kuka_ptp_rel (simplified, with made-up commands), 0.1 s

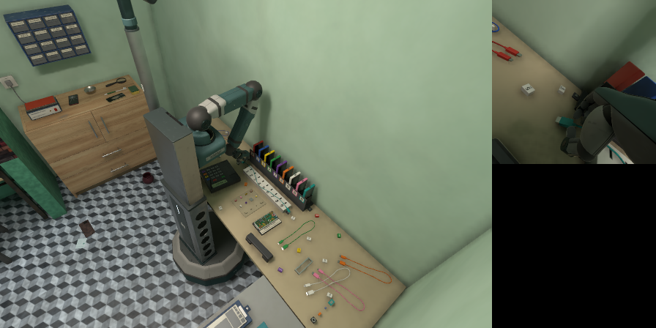R joints 1 81 132 -71 7, 353 16 22, 1 8 -100, 99 -12 1, 9, tips 17 30 106, 18 64 107, 6 44 73. Torso joints 806. Base. Camera -452 -838 1249, 48 49 -73, 73 -69 1

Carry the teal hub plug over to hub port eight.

PTP_REL {A1 -0.30, A2 0.72, A3 -1.04, A4 0.39, A5 -0.94}
GRIP(11.4)
